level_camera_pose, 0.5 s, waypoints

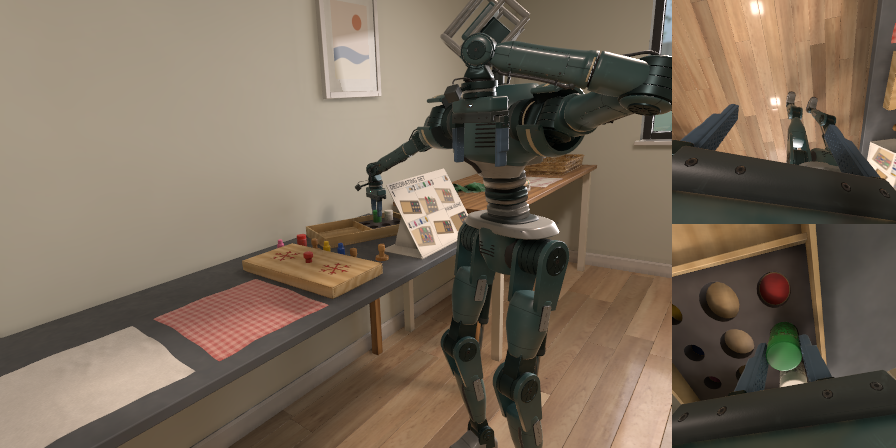R 158 473 2003, 0 100 1, -41 -1 91, 39. L 287 114 908, 0 100 0, -42 0 91, 110. Base. Camera 1336, -2 25 97, 100 8 0
R540618751500600501459499591039 L572528477500600500458500591110 B500500500

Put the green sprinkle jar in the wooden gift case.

R540620751500600501459499591036 L572529477
